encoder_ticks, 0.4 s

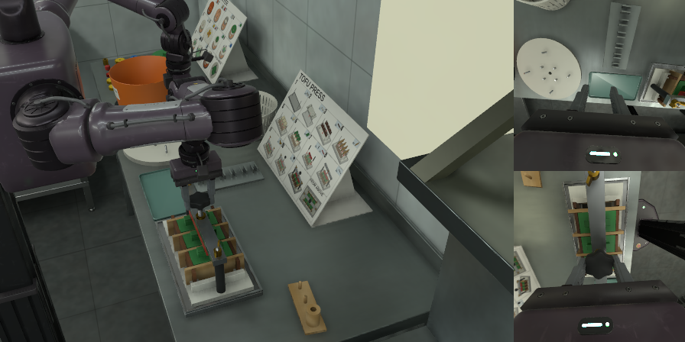R joints 98 25 -111 121 -71 -3 93, 345 -60 190, 0 0 -100, -100 -2 0, 48. L joints 122 66 -132 117 -74 5 -43, 409 320 232, 0 0 -100, 0 -100 0, 40. Torso joints 885. Base. Camera 124 -1076 1008, 28 77 -58, 94 -35 -2
3162,2328,789,3422,1238,2018,3108,48,3434,2802,549,3377,1210,2109,1554,40,885,0,0,2048

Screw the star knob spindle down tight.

3161,2332,794,3423,1233,2019,3419,38,3437,2802,551,3377,1207,2111,1555,40,882,0,0,2048
